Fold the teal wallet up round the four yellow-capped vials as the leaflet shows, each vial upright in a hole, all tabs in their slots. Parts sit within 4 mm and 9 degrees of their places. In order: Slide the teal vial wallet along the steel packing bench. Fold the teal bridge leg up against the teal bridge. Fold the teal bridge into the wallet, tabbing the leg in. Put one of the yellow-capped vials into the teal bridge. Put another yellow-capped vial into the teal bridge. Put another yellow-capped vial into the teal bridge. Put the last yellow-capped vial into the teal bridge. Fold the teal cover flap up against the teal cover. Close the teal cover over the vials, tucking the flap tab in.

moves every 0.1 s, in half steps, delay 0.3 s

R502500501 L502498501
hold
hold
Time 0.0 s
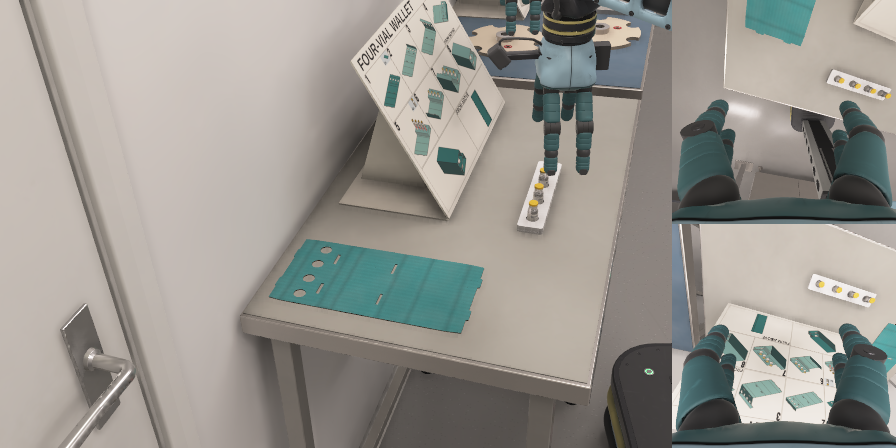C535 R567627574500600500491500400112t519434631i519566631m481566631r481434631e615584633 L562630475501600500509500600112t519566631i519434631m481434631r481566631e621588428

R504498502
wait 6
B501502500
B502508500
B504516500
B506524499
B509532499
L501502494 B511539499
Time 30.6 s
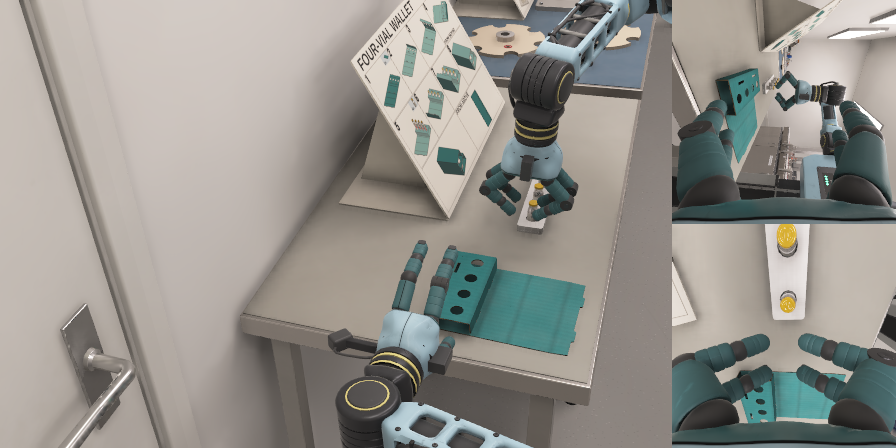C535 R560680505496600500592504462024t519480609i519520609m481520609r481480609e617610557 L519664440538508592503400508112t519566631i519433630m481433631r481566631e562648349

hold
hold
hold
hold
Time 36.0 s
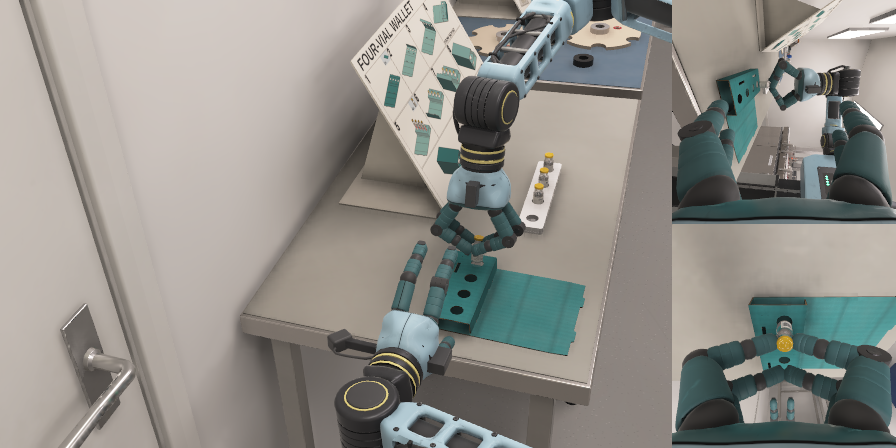C535 R537679481491597478592500462009t519488609i519514609m481507608r481494608e592607548 L519664440538508592503400508112t519566631i519434631m481433631r481566631e562647348

R501502498
R504506502
R504510504
R504510504
R502512501505500498500
R500514496513500495500e467490477
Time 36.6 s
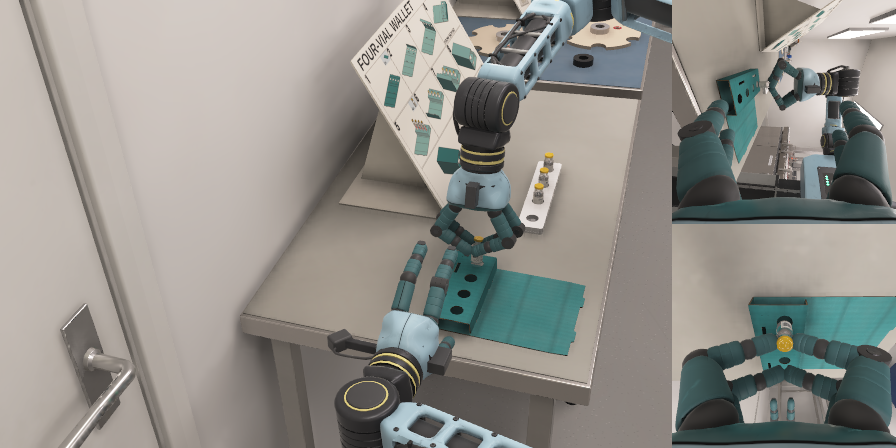C535 R537680480491597478592500462009t519488609i519514609m481507608r481494608e592607548 L519664440538508592503400508112t519566631i519434631m481433631r481566631e562647349

R497518492524500492500
R496520489529500490500
R498520490529500487500
R499518493525500490500
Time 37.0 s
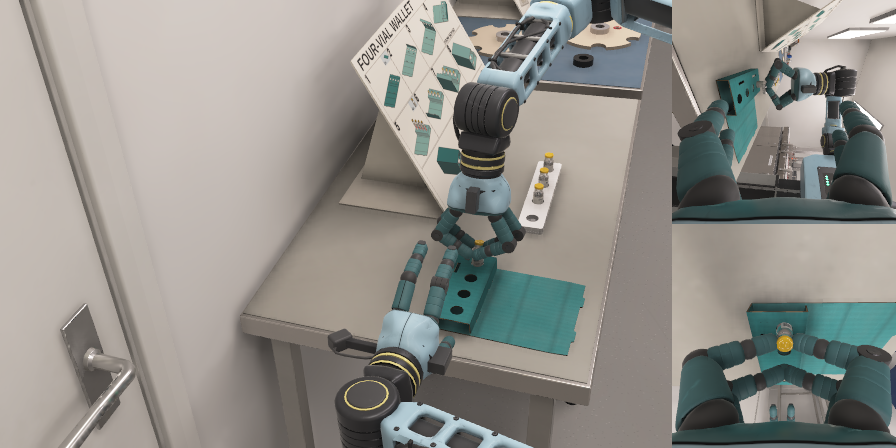C535 R537682481492598480592500462009t519488609i519514609m481507608r481494608e590608547 L519664441538508592503400508112t519566631i519434631m481433631r481566631e562647349

R500512496517500493500
Rt500502499i500497498m500499499
R503502499t500501500i500499500r500501500
Rt500499500i500501500m500501500r500499500
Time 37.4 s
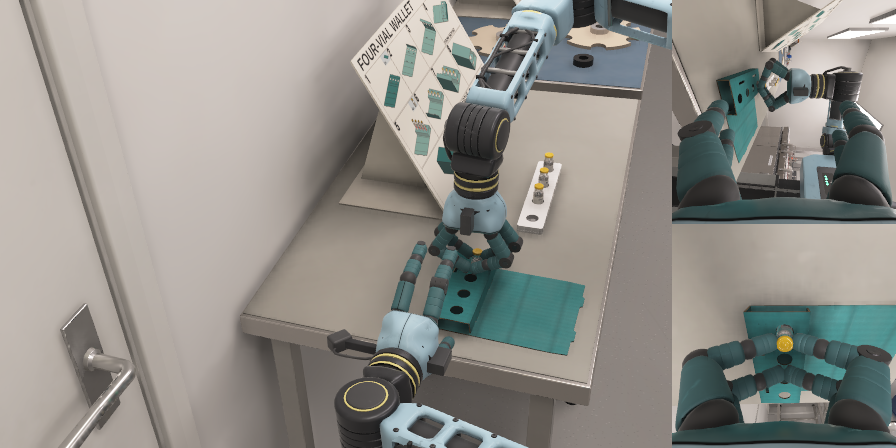C535 R537686480499600496592499462009t519488609i519514609m481507608r481494608e581606540 L519664440538508592503400508112t519566631i519434631m481433631r481566631e562647348

Rt500497500i500503500m500503500r500496500
Rt500495500i500505500m500505500r500494500
Rt500490499i500509499m500512500r500488500
Rt500494500i500505500
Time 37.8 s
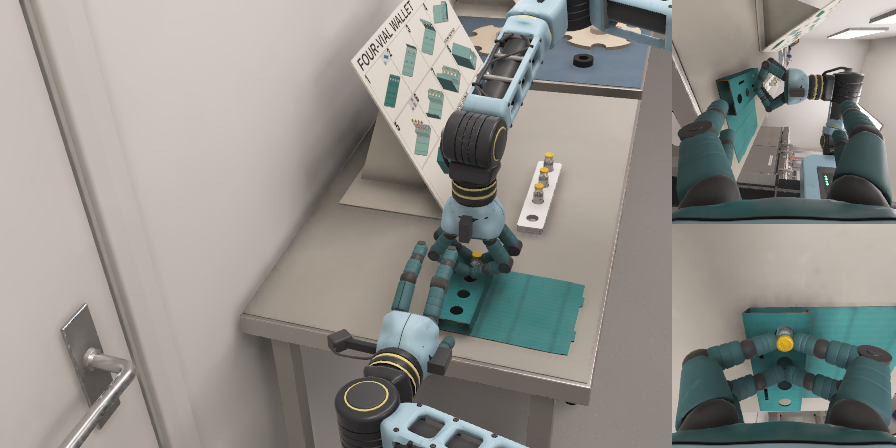C535 R537687480500600500592500462011t519488609i519514610m481507608r481493609e579606538 L519664440538508592503400508112t519566631i519434631m481433631r481566631e562647348

Ri500501500
Rt500501500i500499500r500496500
Rt500501500
hold
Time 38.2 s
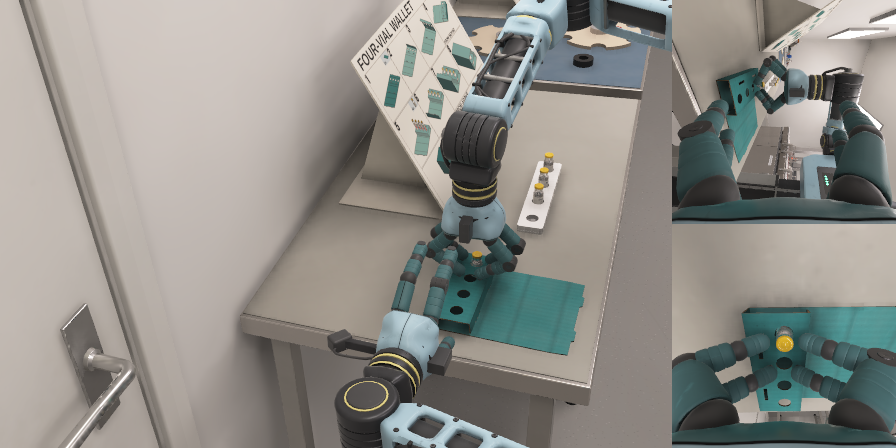C535 R537687480500600500592500462026t519479609i519521609m481517609r481484609e579606538 L519664440538508592503400508112t519566631i519434631m481433631r481566631e562647348

hold
R503478499
R504460504
R520454523
R538466550
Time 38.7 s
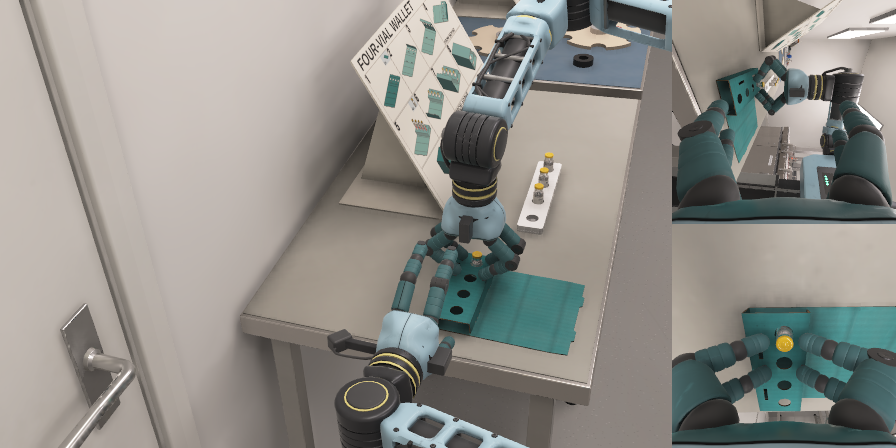C535 R537687480500600500592500462025t519480609i519521609m481520609r481480609e579606538 L519664440538508592503400508112t519566631i519434631m481433631r481566631e562647348

R560480577
R575492597
R581496607
R584498610
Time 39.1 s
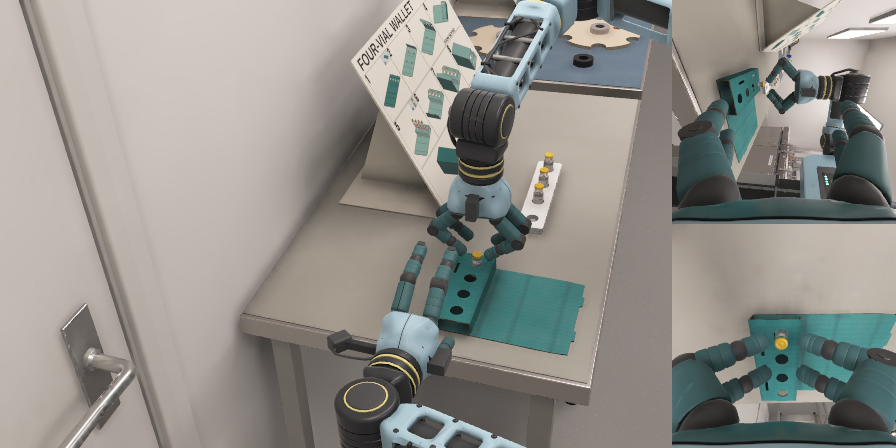C535 R540680484500600500592500462025t519480609i519521609m481520609r481480609e584604542 L519664440538508592503400508112t519566631i519434631m481433631r481566631e562647348

R584498610
R581498607
R574500594
R563502580
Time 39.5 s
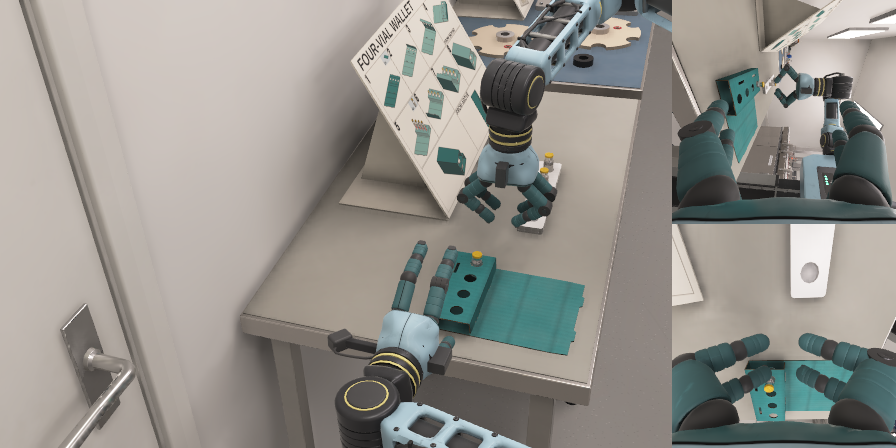C535 R553679502499600499592500462025t519480609i519521609m481520609r481480609e604607553 L519664441538508592503400508112t519566631i519434631m481433631r481566631e562647348

R548510557
R531516537
R515516519
hold
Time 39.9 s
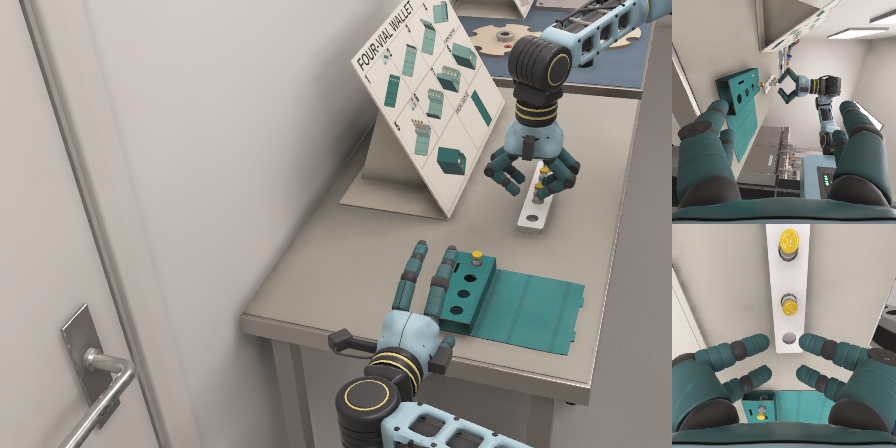C535 R565679518499600499592500462025t519480609i519521609m481520609r481480609e628612557 L519664441538508592503400508112t519566631i519434631m481433631r481566631e562647348

hold
hold
hold
R504508497
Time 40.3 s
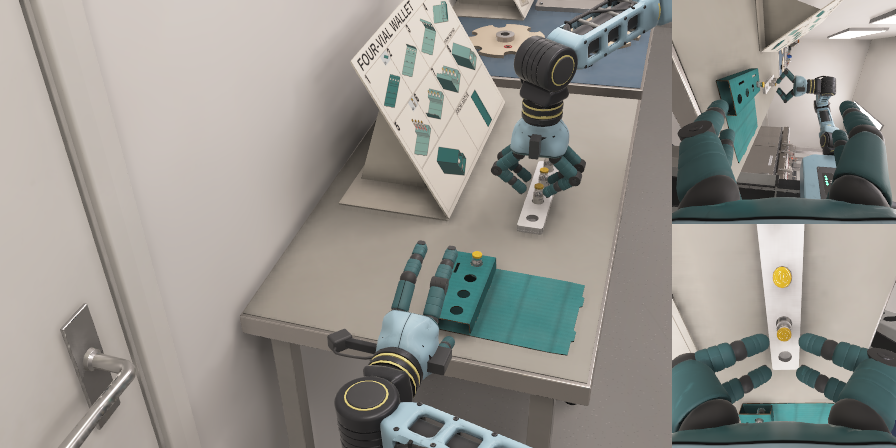C535 R567682521500600500592500462025t519480609i519521609m481520609r481480609e634614557 L519664441538508592503400508112t519566631i519434631m481433631r481566631e561647349

R502516496
R501522498
R501520498
R503514499
R503508499
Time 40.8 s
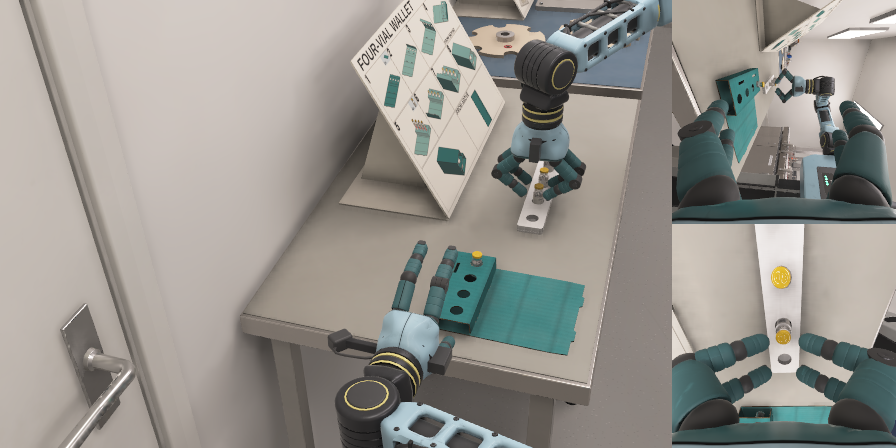C535 R567684521500600500592500462025t519480609i519521609m481520609r481480609e634614557 L519664441538508592503400508112t519566631i519434631m481433631r481566631e562647349

hold
hold
hold
Rt500505500i500495500m500495501r500505501
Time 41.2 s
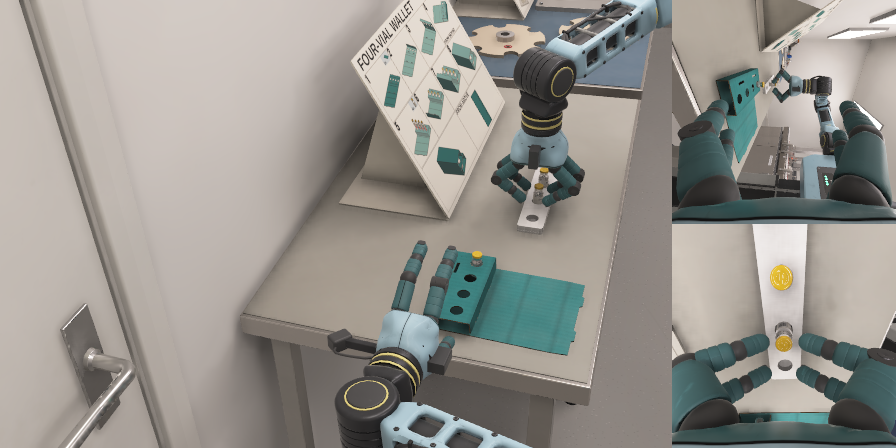C535 R567686521500600500592500462025t519480609i519521609m481520609r481480609e633614557 L519664441538508592503400508112t519566631i519434631m481433631r481566631e561647349

hold
Rt500505500i500495500m500495500r500505500
Rt500505500i500495500m500495500r500505500
Rt500505500i500495500m500495500r500505500
Rt500505500i500495500m500495500r500505500
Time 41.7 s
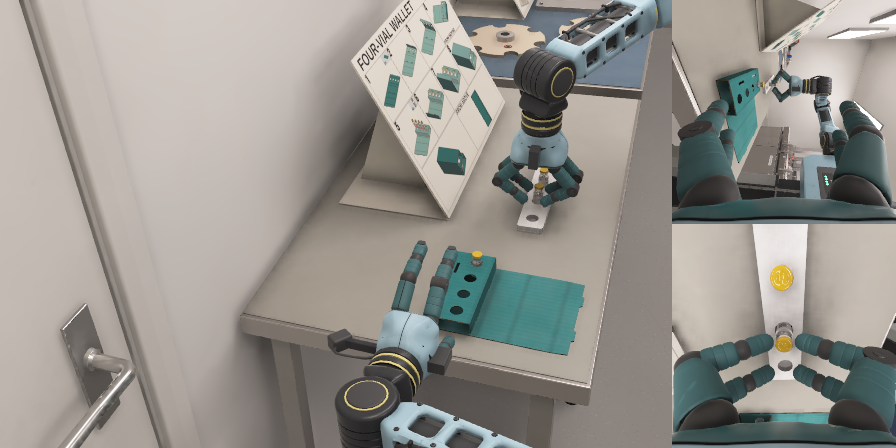C535 R567686521500600500592500462017t519484609i519517609m481516609r481483609e633614557 L519664441538508592503400508112t519566631i519434631m481433631r481566631e561647349

Rt500499500i500500499m500495500r500505500
Rm500495500r500505500
Rm500495500r500505500
Rt500501499i500499499m500499499r500501499
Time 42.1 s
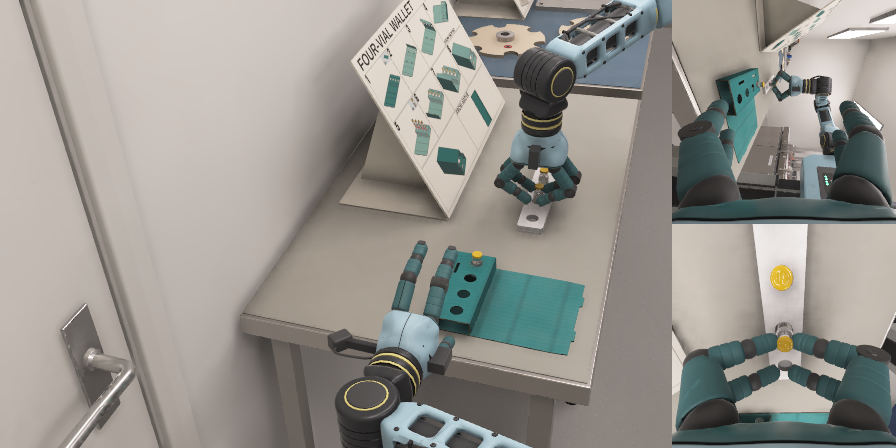C535 R567686521500600500592500462010t519488610i519514610m481511609r481489609e633614557 L519664440538508592503400508112t519566631i519434631m481433631r481566631e562647349

Rt500503498i500496498m500499498r500502498
Rm500498497
R502488496t500503499m500498498r500502498
R502470496
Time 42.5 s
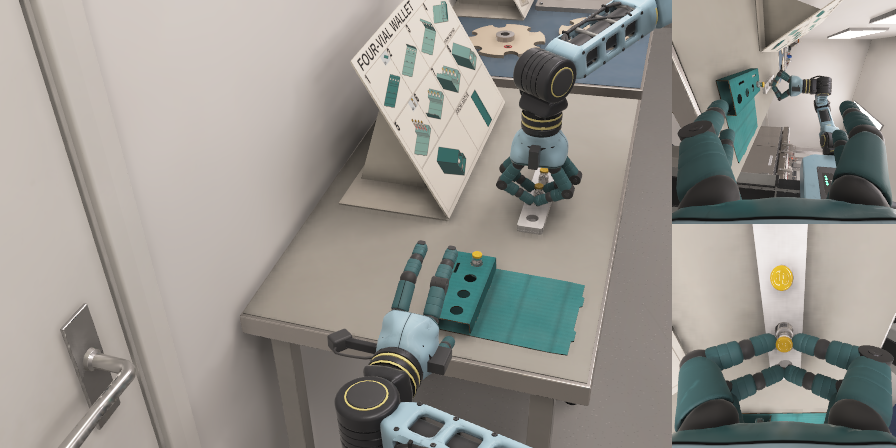C535 R567686521500600500592500462012t519487609i519514609m481507609r481492609e633614557 L519664441538508592503400508112t519566631i519434631m481433631r481566631e562647349

R494448486499500502500
R480432468496500503500
R460436440492500503500
R442456414488500505500
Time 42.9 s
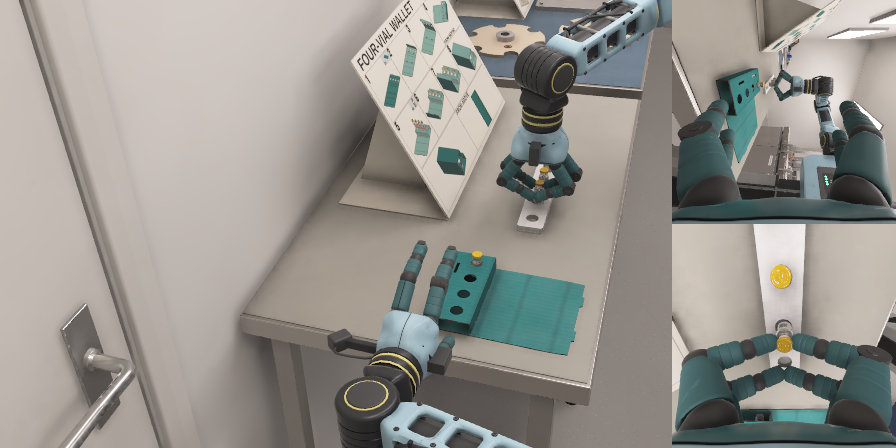C535 R567684521500600500592500462010t519488609i519514609m481507608r481493608e633614557 L519664441538508592503400508112t519566631i519434631m481433631r481566631e562647349

R430478394486500506500e384460492 Le501500503
R425492385484500505500
R423494384484500505500
R424496382483500507500
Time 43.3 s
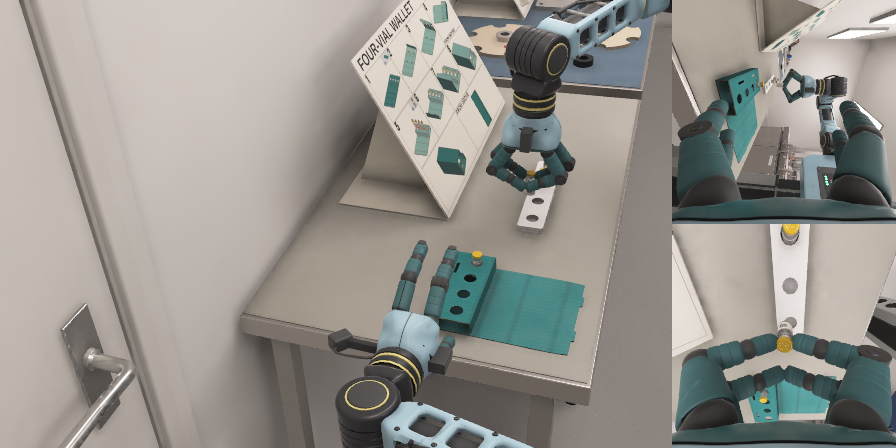C535 R560674511498600496592500462010t519488609i519514609m481507608r481493608e626611557 L519664441538508592503400508112t519566631i519434631m481433631r481566631e562647349

R426496383483500507500
R425496385482500509500e396482449
R433502396485502508500e409488449
R443514412487502509500e425498452
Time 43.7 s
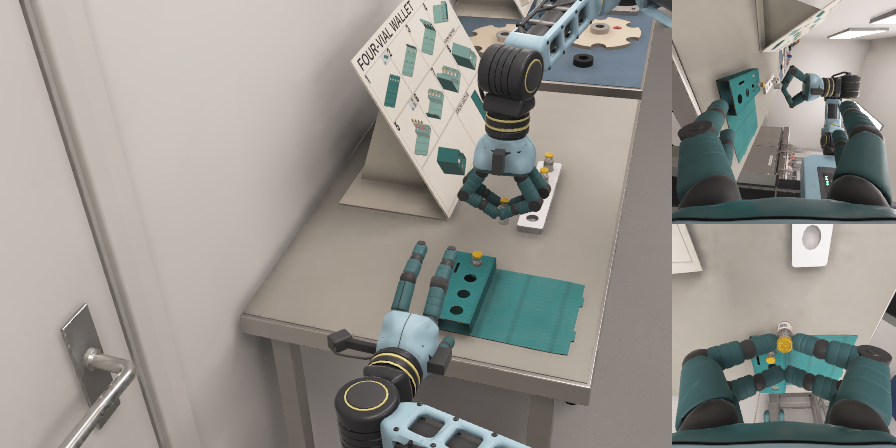C535 R547674492495599487592499462009t519488609i519514609m481507608r481493608e605605553 L519664440538508592503400508112t519566631i519434631m481433631r481566631e562647349

R460528436490500506500e448508465
R477536464
R492532485496500503500
hold
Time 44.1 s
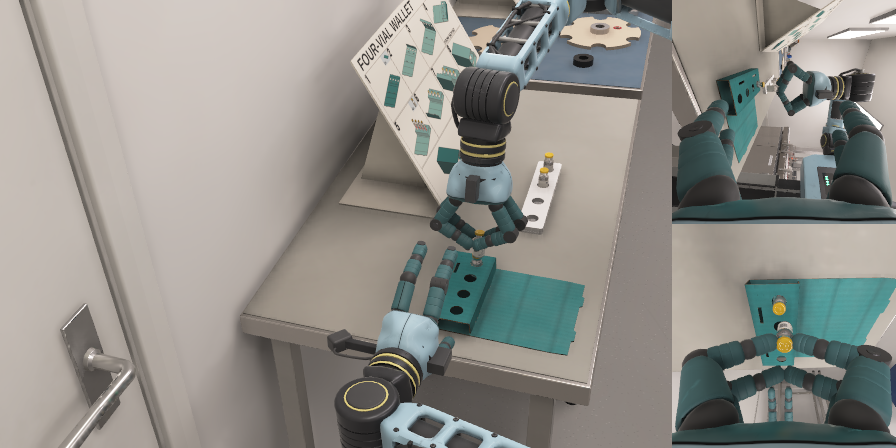C535 R536675475492598480592500461009t519488609i519514609m481507608r481493608e588602545 L519664440538508592503400508112t519566631i519434631m481433631r481566631e562647349

hold
hold
hold
R499500502
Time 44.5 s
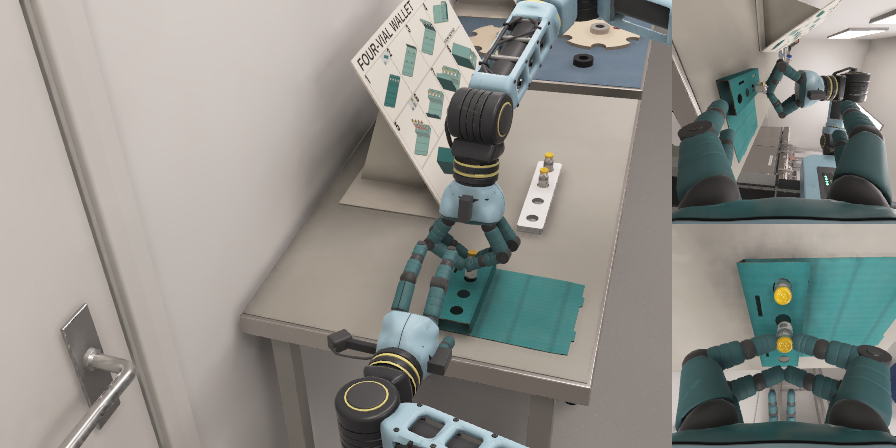C535 R533679472491597478592500462009t519488609i519514609m481507608r481493608e584604542 L519664440538508592503400508112t519566631i519434631m481433631r481566631e562648348

hold
R500504504
R504508506
R505510507
R504510504
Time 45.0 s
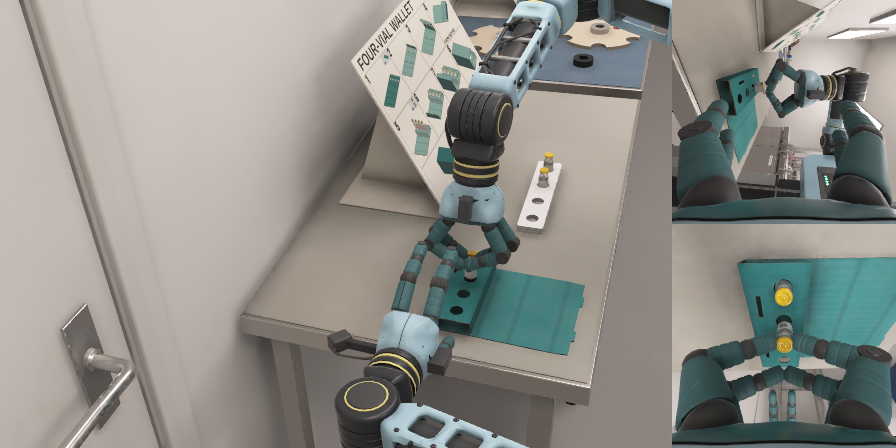C535 R533679472491597478592500461009t519488609i519514609m481507608r481493608e584604542 L519664440538508592503400508112t519566631i519434631m481433631r481566631e562648348

R502512501506500496500
R500514496514500494500
R499518493524500492500
R498520490529500490500
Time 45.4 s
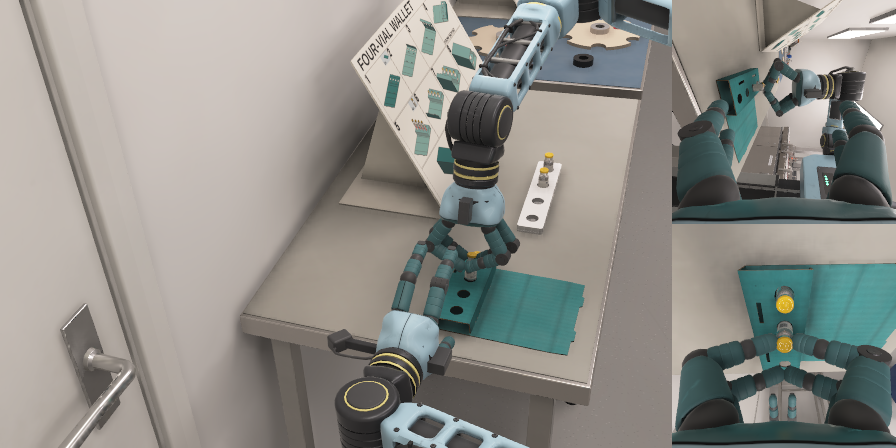C535 R534681473491597478592500462009t519488609i519514609m481507608r481493608e585605542 L519664440538508592503400508112t519566631i519434631m481433631r481566631e562648348

R498520490529500490500
R499518493525500490500
R500512496517500493500
hold
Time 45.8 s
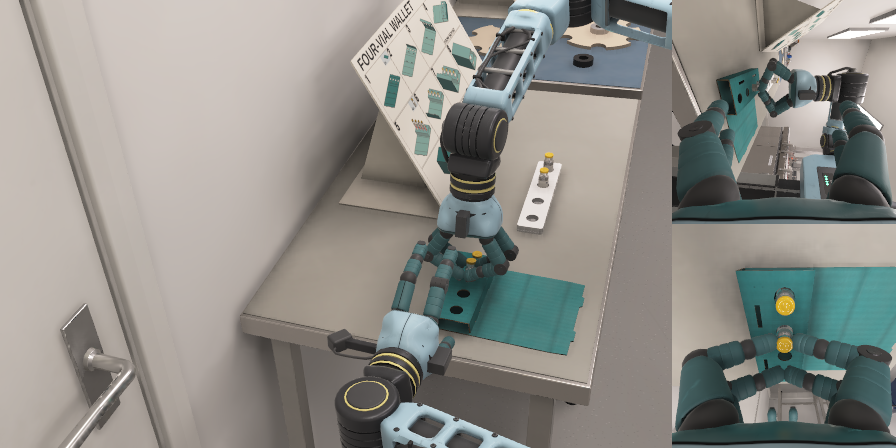C535 R533684473495599488592500462009t519488609i519514609m481507608r481493608e579605537 L519664440538508592503400508112t519566631i519434631m481433631r481566631e562648348

R503502499t500501500i500499500m500499500r500501500
Rt500499500i500501500m500501500r500499500
Rt500497500i500503500m500503500r500497500
Rt500495500i500505500m500506500r500494500
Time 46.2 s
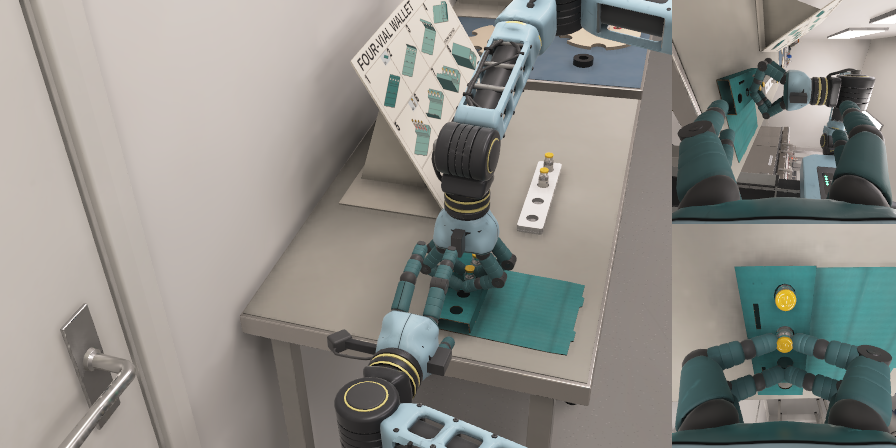C535 R533687472500600500592500462009t519488609i519514609m481507608r481493608e573605531 L519664440538508592503400508112t519566631i519434631m481433631r481566631e562648348

Rt500491499i500509499m500512500r500488500
Rt500495500i500505500m500510501r500490501
Ri500501500m500507501r500493501
Ri500499500m500504501
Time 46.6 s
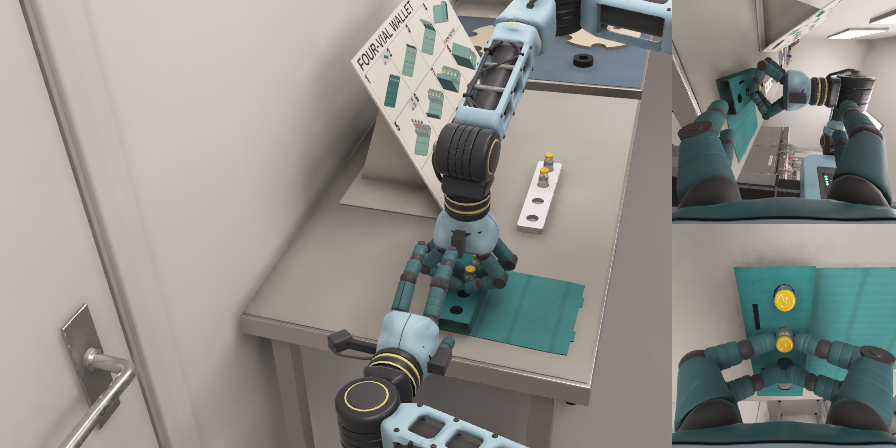C535 R533687472500600500592500461015t519485609i519516609m481509608r481490608e573605531 L519664440538508592503400508112t519566631i519434631m481433631r481566631e562648348

Rr500498500
hold
hold
hold
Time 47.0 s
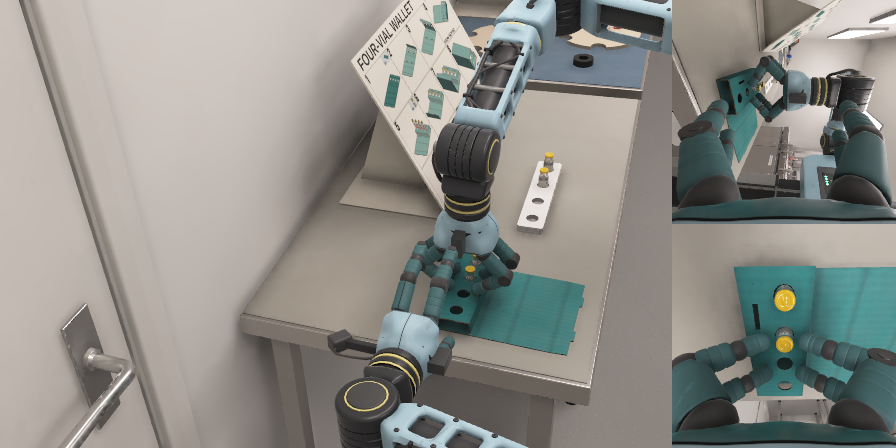C535 R533687472500600500592500462025t519480609i519521609m481520609r481481609e573605531 L519664440538508592503400508112t519566631i519434631m481433631r481566631e562648348

hold
R502498501
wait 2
R502480501
R504462504e508476506
R519456525
R535466551
R552480579
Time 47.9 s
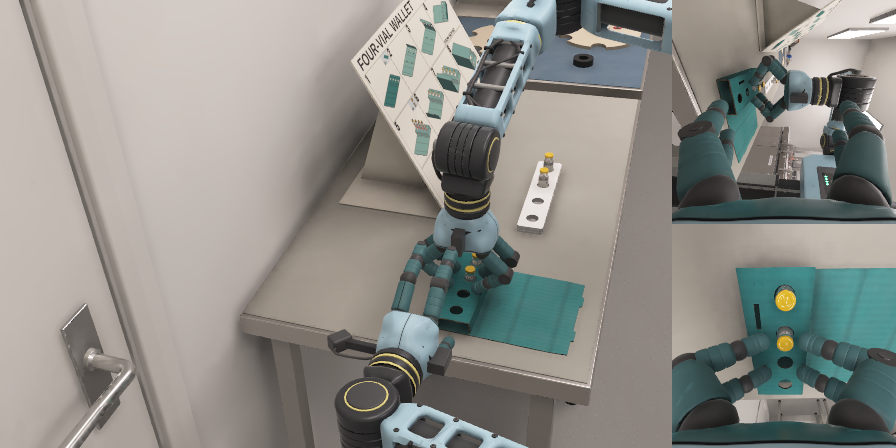C535 R533685472500600500592500462024t519480609i519521609m481520609r481480609e573604531 L519664440538508592503400508112t519566631i519434631m481433631r481566631e562648348

R565492599
R571496609
R574498612
R574498612
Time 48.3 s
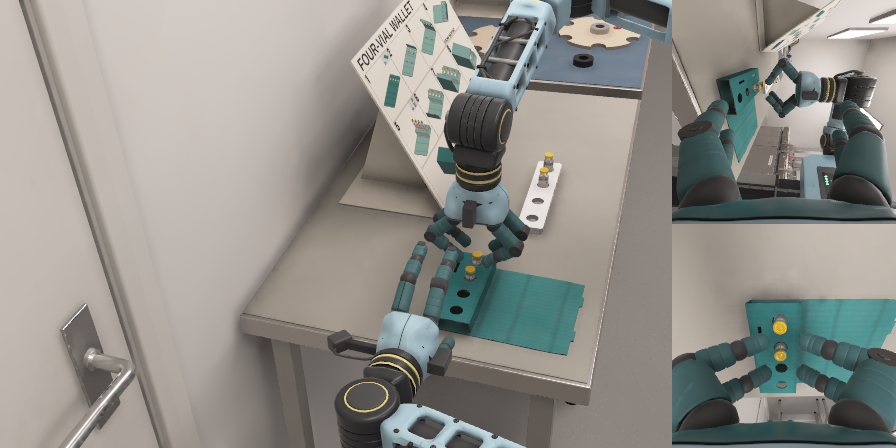C535 R539680481499600500592500462024t519480609i519521609m481520609r481480609e580601538 L519664440538508592503400508112t519566631i519434631m481433631r481566631e562648348

R574500612
R576500613
R576500613
R574498612
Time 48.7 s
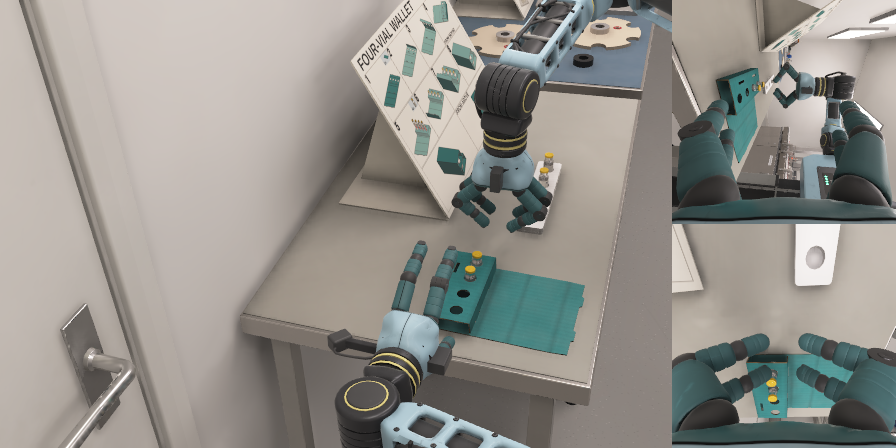C535 R550680500499600499592500462024t519480609i519521609m481520609r481480609e600604552 L519664440538508592503400508112t519566631i519434631m481433631r481566631e562648349

R569498608
R564498596e615544488
R556502581
R541510558
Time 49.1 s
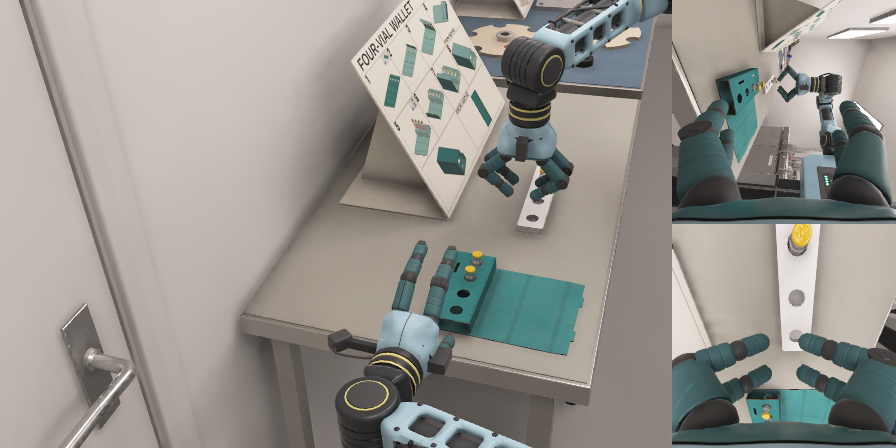C535 R563679519499600499592500462024t519480609i519521609m481520609r481480609e625612557 L519664441538508592503400508112t519566631i519434631m481433631r481566631e562648349

R524518537
R514516518
hold
hold
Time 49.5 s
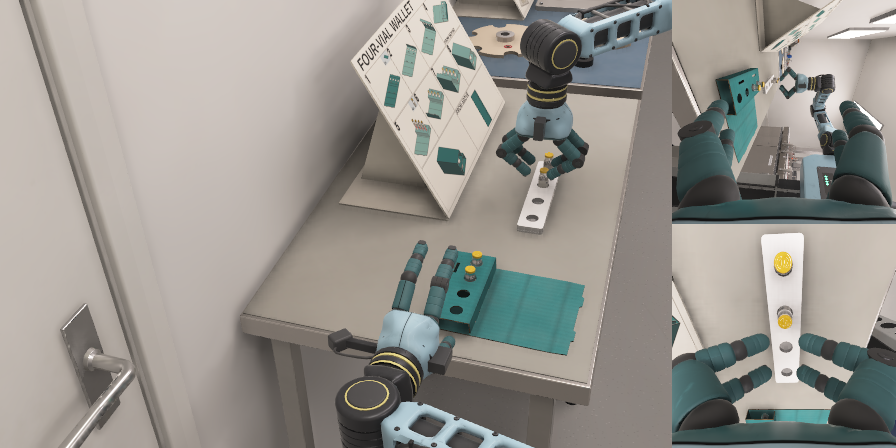C535 R571680532499600499592500462024t519480609i519521609m481520609r481480609e643618555 L519664441538508592503400508112t519566631i519434631m481433631r481566631e562647349

hold
hold
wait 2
R499498497
hold
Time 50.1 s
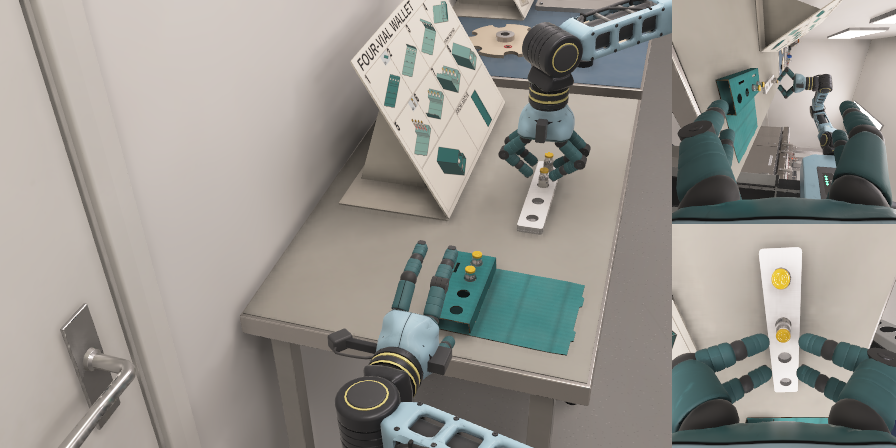C535 R572682533500600500592500462024t519480609i519521609m481520609r481480609e645619554 L519664441538508592503400508112t519566631i519434631m481433631r481566631e562647349

hold
hold
R504508497
R504516497
R504522497
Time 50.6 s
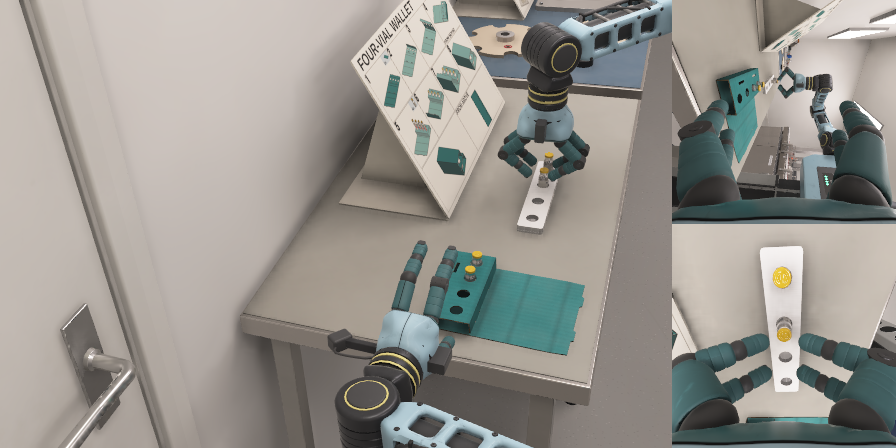C535 R572682533500600500592500461024t519480609i519521609m481520609r481480609e645619555 L519664441538508592503400508112t519566631i519434631m481433631r481566631e562647349

R501520498
R501514498
R501508498
hold
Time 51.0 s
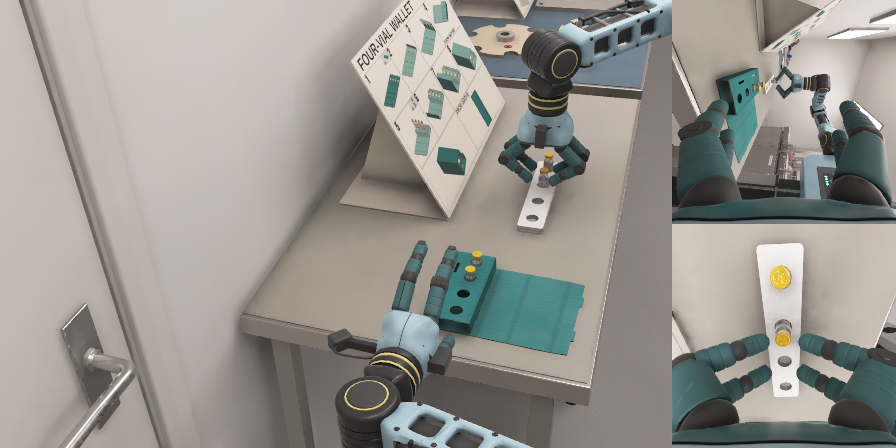C535 R572685533500600500592500462024t519480609i519521609m481520609r481480609e644618555 L519664441538508592503400508112t519566631i519434631m481433631r481566631e562647349

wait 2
Rt500505500i500495500m500495500r500505500
hold
Rt500505500i500495500m500495500r500505500
Rt500505500i500495500m500495500r500505500
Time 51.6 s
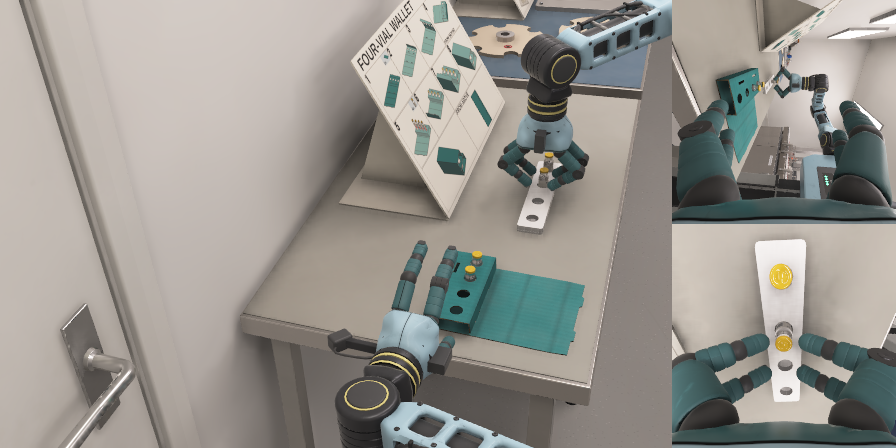C535 R572686533500600500592500462024t519480609i519521609m481520609r481480609e644618555 L519664441538508592503400508112t519566631i519434631m481433631r481566631e562647349

Rt500505500i500495500m500495500r500505500
Rt500505500i500495500m500495500r500505500
Rt500500499i500500499m500495500r500505501
R503500499t500499499m500495500r500505500
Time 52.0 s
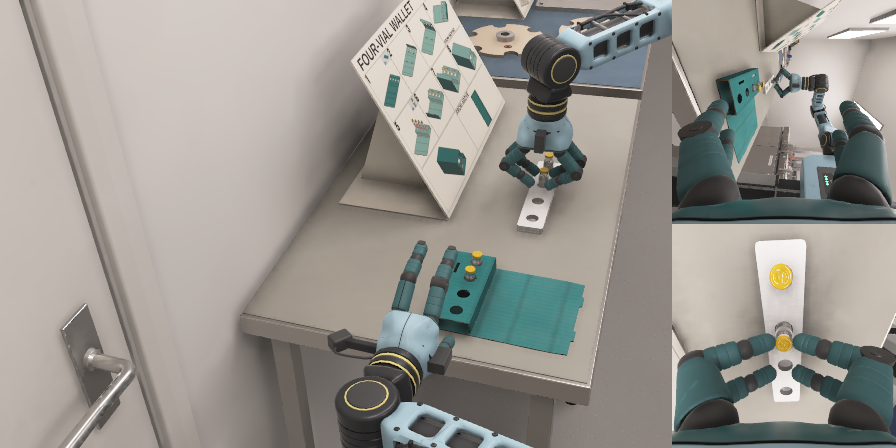C535 R572686533500600500592500462013t519486609i519515609m481515609r481485609e644618555 L519664441538508592503400508112t519566631i519434631m481433631r481566631e562647349

Ri500500499m500495500r500505500
Rt500501499i500499499m500499499r500501499
Rt500503498i500496498m500499498r500502498
Rm500499498
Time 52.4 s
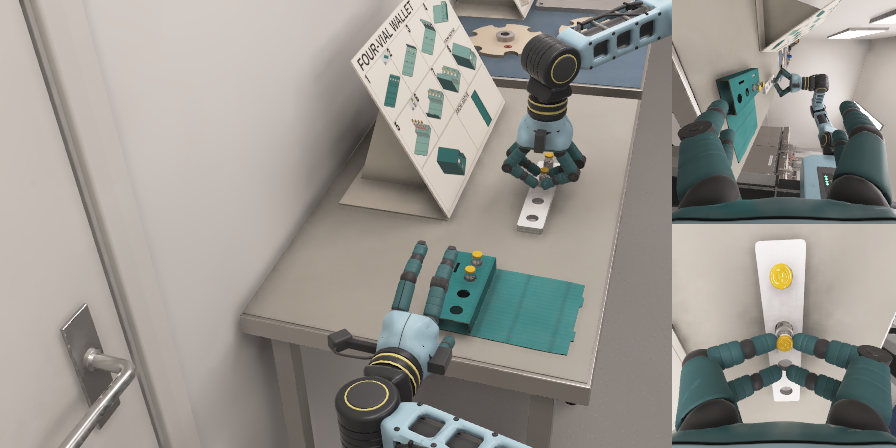C535 R572686533500600500592500462011t519487610i519514610m481509609r481491609e644618555 L519664441538508592503400508112t519566631i519434631m481433631r481566631e562648349

R501488498m500498498
R501470498t500502499
R495448487499498502500
R485430468497498501500
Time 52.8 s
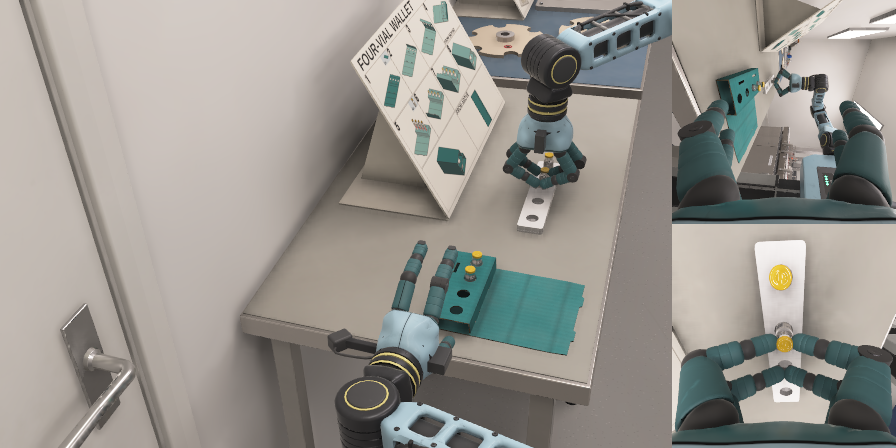C535 R572686533500600500592500462010t519488609i519514609m481507608r481493608e644618555 L519664441538508592503400508112t519566631i519434631m481433631r481566631e562648349

R467436439495500502500
R449456413492500503500
R437480393489500504500
R432492384488500505500
